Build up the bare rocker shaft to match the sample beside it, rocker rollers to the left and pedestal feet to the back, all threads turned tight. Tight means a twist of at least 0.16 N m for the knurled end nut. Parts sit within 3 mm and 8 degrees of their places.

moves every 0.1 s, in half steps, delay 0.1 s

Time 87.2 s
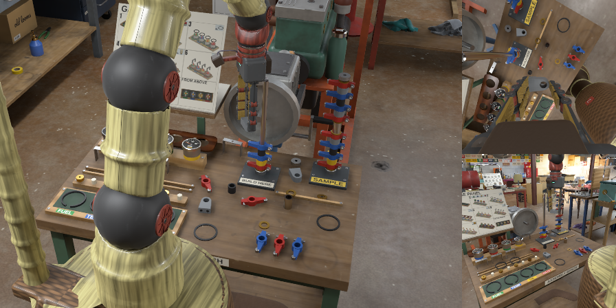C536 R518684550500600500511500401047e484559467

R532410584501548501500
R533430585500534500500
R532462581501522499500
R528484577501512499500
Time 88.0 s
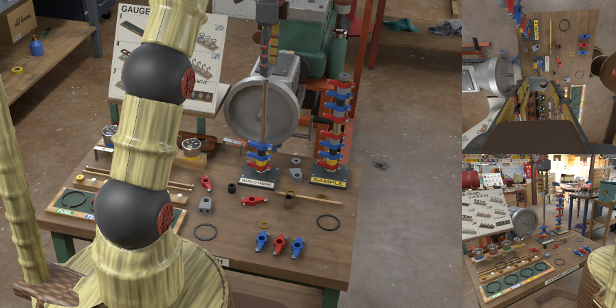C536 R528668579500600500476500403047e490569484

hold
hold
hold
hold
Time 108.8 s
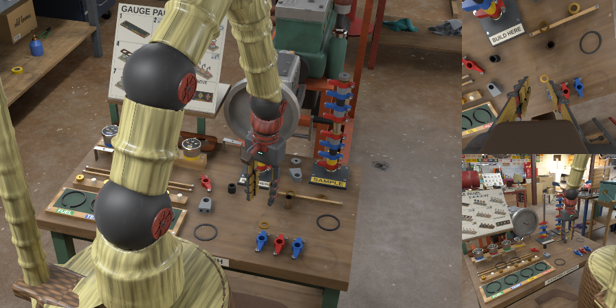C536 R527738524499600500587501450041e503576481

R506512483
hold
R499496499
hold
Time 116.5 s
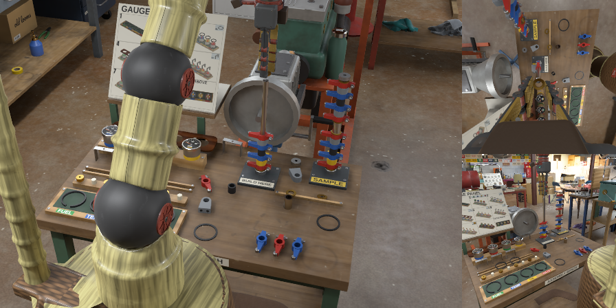C536 R527670577500600499476499403026e490568482

hold
hold
hold
R501498499
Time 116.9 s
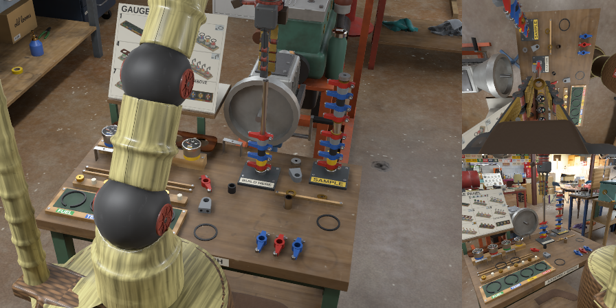C536 R527670577500600500476500403026e490568483

R503498497
hold
hold
hold
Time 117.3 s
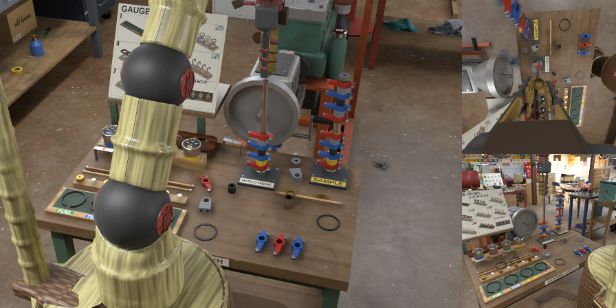C536 R527671577500600500476500403026e490568483

R500500497
R500504497
R501506496
R503506497
R503508497
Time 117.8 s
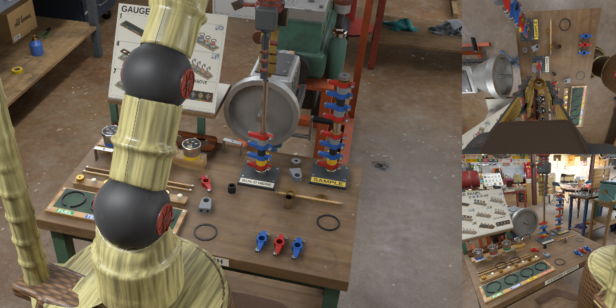C536 R527672577500600500476500403026e490569483

R500508497
R500508497
R500508497
R501508496
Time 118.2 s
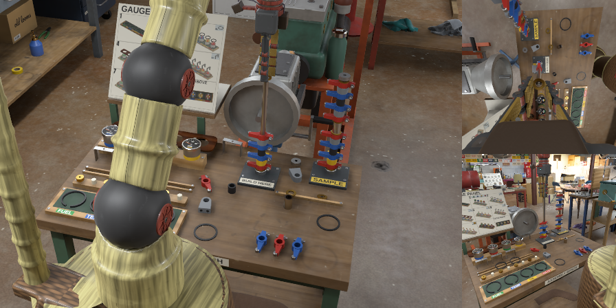C536 R527674577500600500476500403026e491569484

R501508496
R501508496
R501508496
R501506496
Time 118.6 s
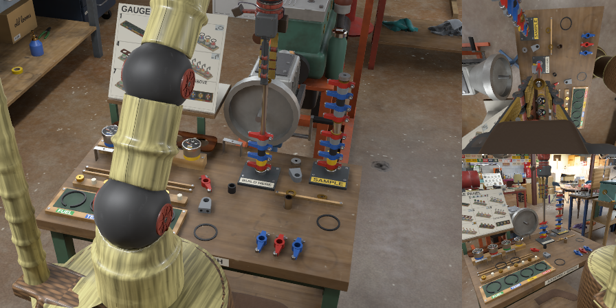C536 R527677577500600500476500403026e491570484

hold
hold
hold
R500522497497500491500
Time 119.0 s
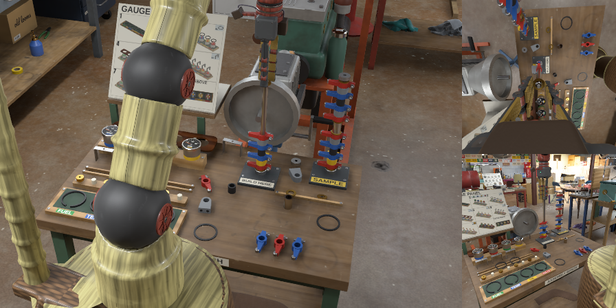C536 R527677577500600500476500403026e491570484

R497548497495500480500
R496566499493500470500
R494562497493500465500
R494558497493500462500
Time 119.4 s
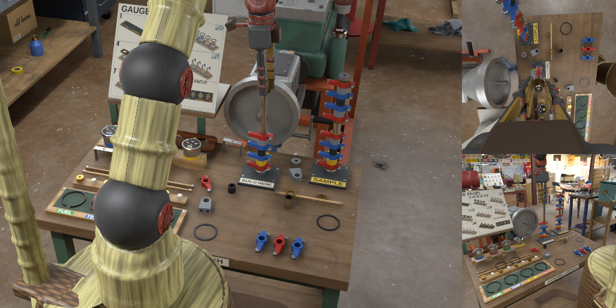C536 R527688577515599496476500403026e486573489

R494560497493500462500
R497574497493498467500
R497586497495498474500
R499588496496500484500
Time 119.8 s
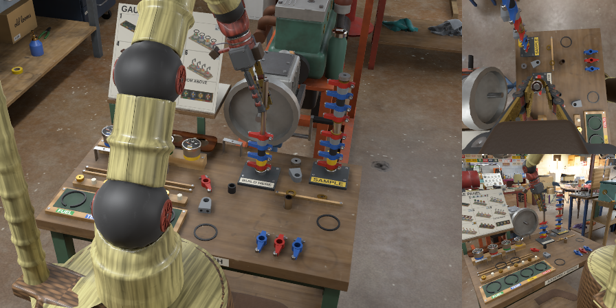C536 R526702577539592491477500403026e481580498

R500578497
R501556496
R501538496
R501518496
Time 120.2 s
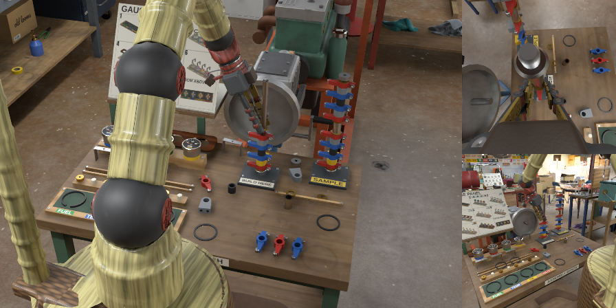C536 R525717577543590489476500403026e481587504

hold
hold
R500496497500500500517
hold
hold
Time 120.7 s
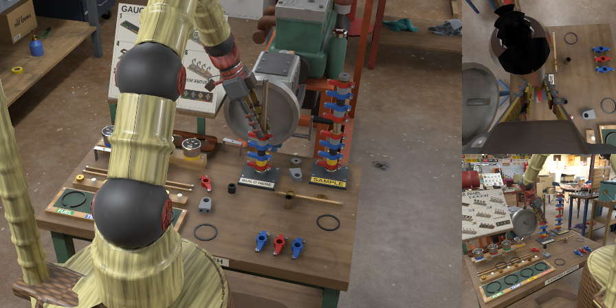C536 R525718577543590490476500403026e481588504

hold
hold
hold
R499496499
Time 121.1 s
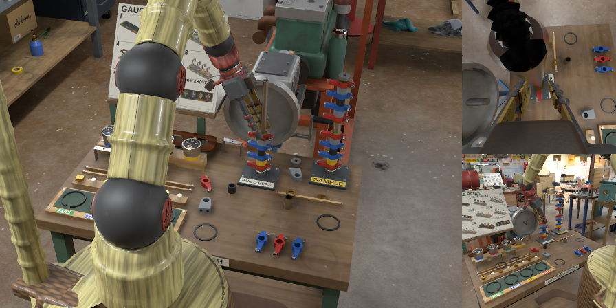C536 R525718577543590490476500403043e481588504

R486486500
R472476503
R460468497
R456472484500498503500
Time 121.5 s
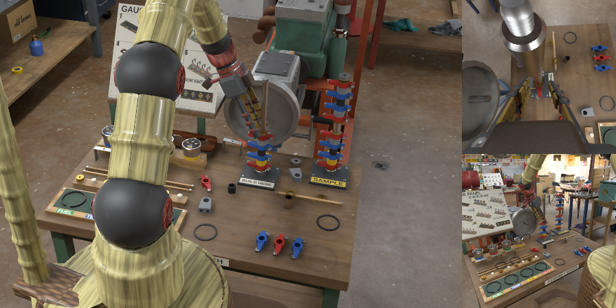C536 R521716578543590490477500403043e478586503

R465486459501494507500
R479502433503484511500
R497518417503466523500
R511526414501448535500
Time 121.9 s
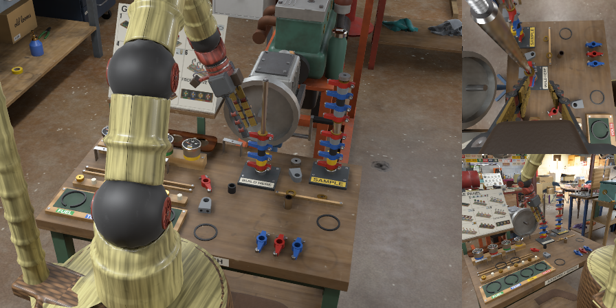C536 R515715569539592494485500401043e478577493

R523530427498442538500
R533528445495444532500
R534528458494446528500
R544530462490440524500
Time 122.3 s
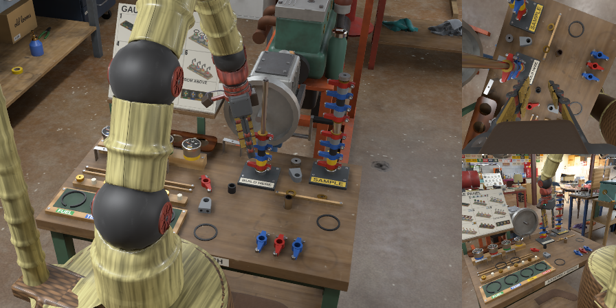C536 R519721555515599504525500403043e489573486

R556534462490432521500
R568538464490426515500
R575544465494422508500
R574548467497430503500
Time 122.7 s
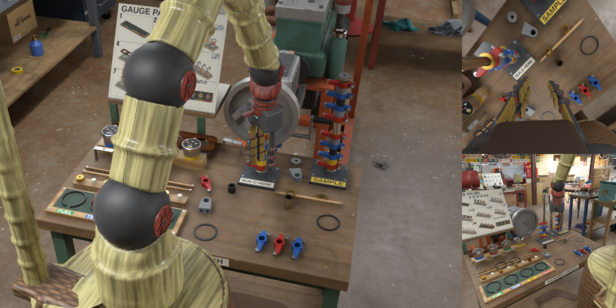C536 R531729548500600500567500426043e502579487

R565550470499450499500
R550544474500470497500
R534534481500484497500
R521520487
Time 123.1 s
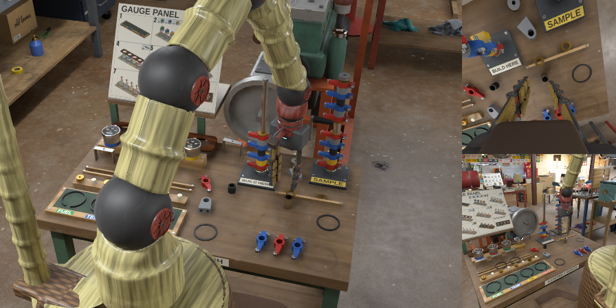C536 R544739542499600500587501451043e510586489

R509508492
hold
hold
hold
